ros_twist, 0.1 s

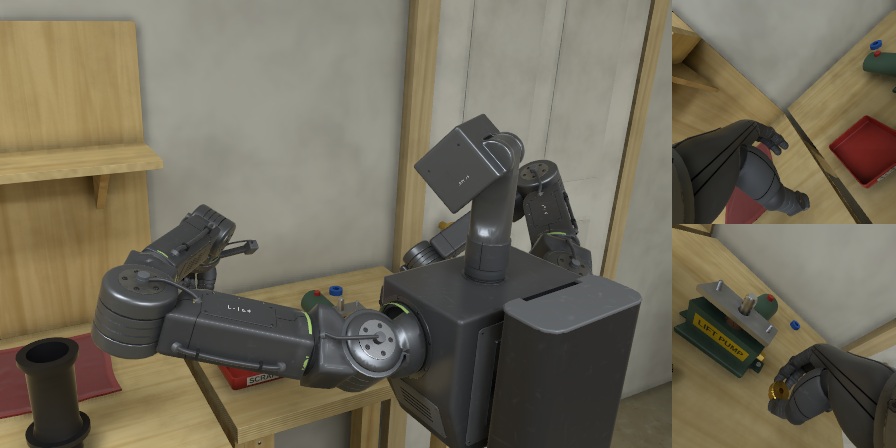R 462 -167 67, 0 0 -100, 99 -16 0, 18, tips 12 24 104, 20 55 106, 5 54 105, -8 35 47, -18 35 43. L 498 270 207, 0 0 -100, -100 9 0, 58, tips 13 -4 105, 20 -74 106, 5 -75 105, -8 -34 56, -18 -33 50. Base. Camera -557 687 777, 78 -53 -35, -55 -83 3

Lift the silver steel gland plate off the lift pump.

right_twist: {linear: {x: -0.035, y: -0.034, z: -0.103}, angular: {x: -0.02, y: 0.03, z: 0.14}}
right_gripper: {position: 0.003}
right_thumb: {thumb_x: 0.000, thumb_y: 0.000, thumb_z: 0.000}
right_index: {index_x: 0.000, index_y: 0.000, index_z: 0.000}
right_middle: {middle_x: 0.000, middle_y: 0.000, middle_z: 0.000}
right_ring: {ring_x: 0.000, ring_y: 0.000, ring_z: 0.000}
right_little: {little_x: 0.000, little_y: 0.000, little_z: 0.000}
left_twist: {linear: {x: 0.021, y: -0.230, z: -0.019}, angular: {x: 0.00, y: 0.00, z: 0.00}}
left_gripper: {position: 0.051}
left_thumb: {thumb_x: 0.000, thumb_y: -0.018, thumb_z: 0.000}
left_index: {index_x: 0.000, index_y: 0.000, index_z: 0.000}
left_middle: {middle_x: 0.000, middle_y: 0.000, middle_z: 0.000}
left_ring: {ring_x: 0.000, ring_y: 0.000, ring_z: 0.000}
left_little: {little_x: 0.000, little_y: 0.000, little_z: 0.000}
cmd_vel: {linear: {x: 0.000, y: 0.000}, angular: {z: 0.00}}
